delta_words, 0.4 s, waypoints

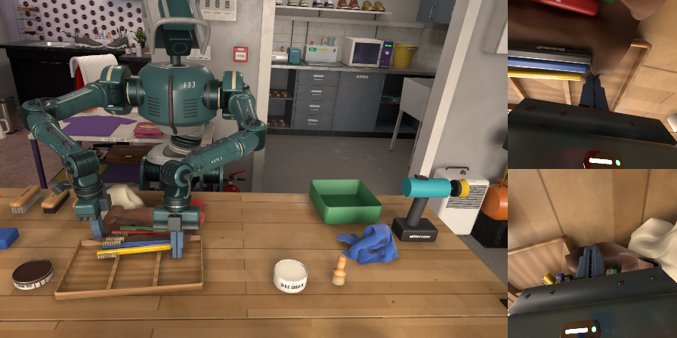R -392 586 786, 5 100 0, -11 1 99, 2. L -163 584 716, 1 98 -21, 100 0 3, 1. Base. Camera 604, 2 43 90, 100 -6 0

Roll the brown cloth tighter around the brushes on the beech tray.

R up 23 near 8 tipaway 0 close 2 L right 2 up 1 near 2 tipaway 0 close 1 B500500500
